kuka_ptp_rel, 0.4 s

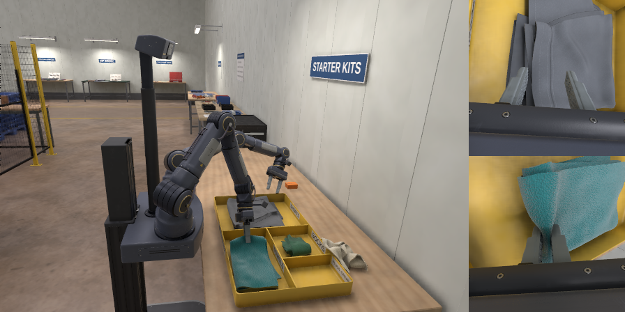R joints -50 59 -27 115 -31 41 59, 359 -134 886, 0 -51 -86, 0 -86 51, 11. L joints 14 70 -8 35 17 101 -96, 578 247 940, -36 -57 -74, -90 0 44, 49. Torso joints 581. Base. Camera 121 -1178 1594, 16 94 -30, 99 -16 2

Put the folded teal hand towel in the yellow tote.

R: PTP_REL {A1 -1.14, A2 3.44, A3 1.12, A4 -2.79, A5 1.20, A6 1.72, A7 1.62}
R: GRIP(6.1)
